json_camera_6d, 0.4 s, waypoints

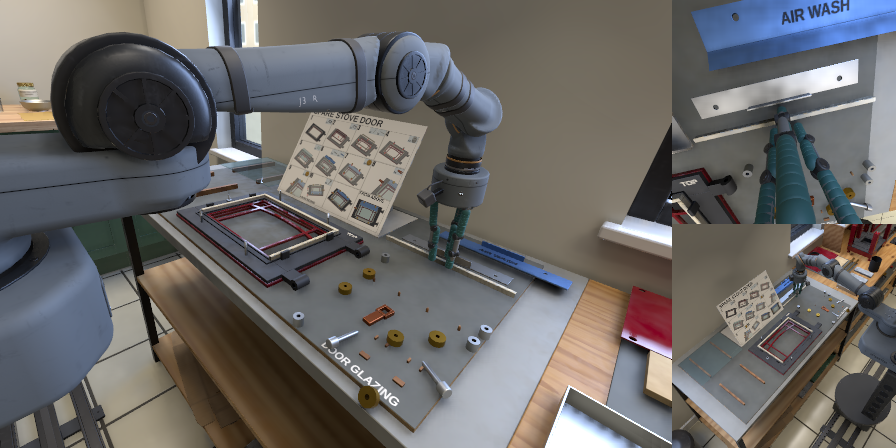R 236 70 715, -2 88 47, 97 13 -21, 31. Base. Camera 385, 7 -90 -43
{"arm": {"position": [0.236, 0.070, 0.715], "rotation": [0.249, -0.456, 0.855, 0.968, 0.132, -0.211], "gripper": 0.031}, "base": [0.000, 0.000, 0.000]}

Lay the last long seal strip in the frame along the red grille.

{"arm": {"position": [0.236, 0.076, 0.718], "rotation": [0.248, -0.457, 0.854, 0.969, 0.131, -0.212], "gripper": 0.031}, "base": [0.000, 0.001, 0.000]}
